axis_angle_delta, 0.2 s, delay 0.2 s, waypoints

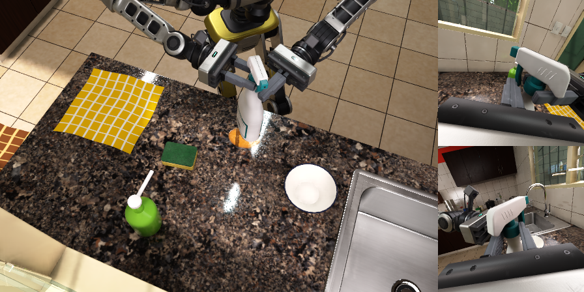R 472 -248 294, 79 61 -1, 61 -79 0, 32. L 512 -241 280, 37 -91 -17, -93 -38 0, 0. Camera 921 -533 947, -43 19 -88, 39 92 1

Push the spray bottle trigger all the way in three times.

right position: 0.6 -0.3 0.1; rotation: -0.24 -0.04 -0.97 1.6; gripper: 0.0
left position: 2.8 -0.8 -0.2; rotation: 0.16 -0.22 -0.96 2.1
